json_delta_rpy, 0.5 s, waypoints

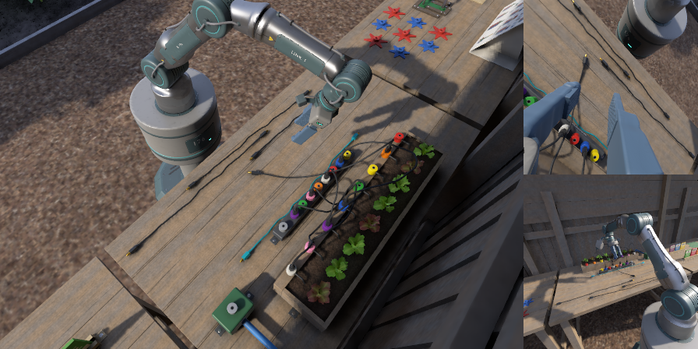R 552 142 211, -43 -13 -89, -55 82 14, 48. Base. Camera 944 -373 987, -38 34 -86, 68 73 -1

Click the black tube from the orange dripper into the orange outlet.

{"arm": {"position": {"x": -61.5, "y": -104.2, "z": -117.0}, "rotation": {"roll": -19.1, "pitch": 24.2, "yaw": 14.0}}}
